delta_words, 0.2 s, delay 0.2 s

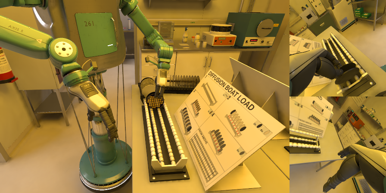R -127 305 355, 0 100 0, 75 0 -66, 96, tips 15 -12 123, 21 106 124, 4 106 125. L 66 398 716, -17 98 12, -8 -14 99, 1, tips 15 -39 124, 21 -55 125, 4 -56 124. Base. Camera 517, 0 50 87, 100 -1 0

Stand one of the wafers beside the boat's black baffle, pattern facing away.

R right 0 L near 2 open 4t500504500i500500500m500501500 B500500500
